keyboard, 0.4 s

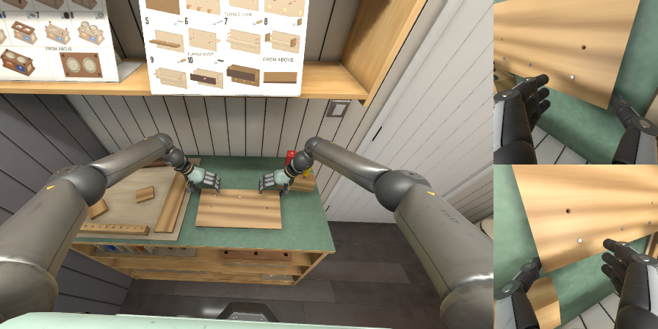R 111 707 488, -46 89 1, -88 -46 3, 94, tips 0 -62 144, 23 50 147, 0 49 147, -23 50 147. L -176 704 496, 47 88 -2, -88 47 2, 95, tips 0 62 143, 23 -50 147, 0 -50 147, -23 -49 147. Base. Head 2 47. Camera 1642, 0 73 68, 100 0 0

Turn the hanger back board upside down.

R> x17 thumb 0 7 -2 L> x18 thumb 0 -8 -1
